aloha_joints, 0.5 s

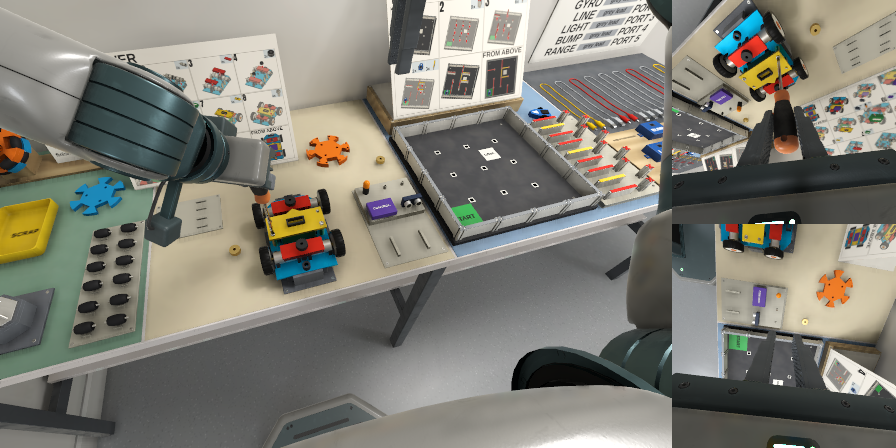R joints 109 43 -89 90 -76 103 -41, 633 -281 315, 0 0 -100, 100 0 0, 26. L joints 124 20 -115 139 -117 61 -77, 501 3 228, 53 -25 -81, 43 90 0, 32. Torso joints 655. Base. Camera 126 -21 586, 57 -16 -80, -27 -96 0
[2.165, 0.350, -2.004, 2.421, -2.041, 1.067, -1.337, 0.25, 1.894, 0.745, -1.559, 1.570, -1.333, 1.796, -0.720, 0.20, 0.655, 0.000, 0.000, 0.000]

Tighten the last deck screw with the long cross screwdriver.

[2.167, 0.319, -1.999, 2.409, -2.008, 1.095, -1.285, 0.00, 1.895, 0.745, -1.559, 1.568, -1.332, 1.797, -0.721, 0.20, 0.654, 0.000, 0.000, 0.000]
